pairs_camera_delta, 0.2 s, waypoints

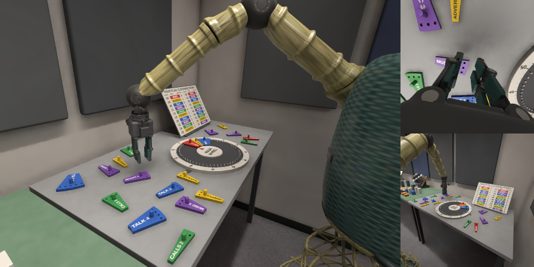R -227 87 776, -4 94 33, 83 -15 54, 28. Camera 417, 5 -94 -33

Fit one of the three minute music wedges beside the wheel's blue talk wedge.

position x=-11 y=+13 z=-10 rotation rx=-0.5 ry=+0.5 rz=+0.6
